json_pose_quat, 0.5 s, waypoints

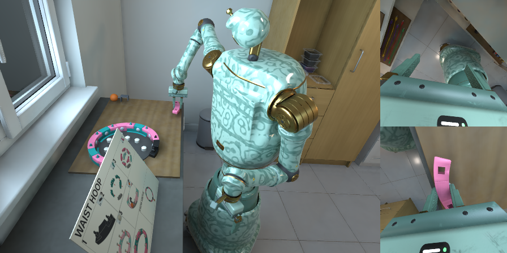R 136 -497 836, 0 1 -100, 90 -43 0, 30. L 255 237 745, 0 0 -100, 0 -100 0, 110. Base. Camera 697 665 1533, -42 -73 -54, -89 45 8
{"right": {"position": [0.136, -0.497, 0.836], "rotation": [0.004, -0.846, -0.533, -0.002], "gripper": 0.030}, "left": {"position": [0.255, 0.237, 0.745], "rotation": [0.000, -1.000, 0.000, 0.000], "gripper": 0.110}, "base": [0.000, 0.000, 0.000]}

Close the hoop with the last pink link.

{"right": {"position": [0.181, -0.472, 0.911], "rotation": [0.002, -0.863, -0.506, -0.002], "gripper": 0.020}}
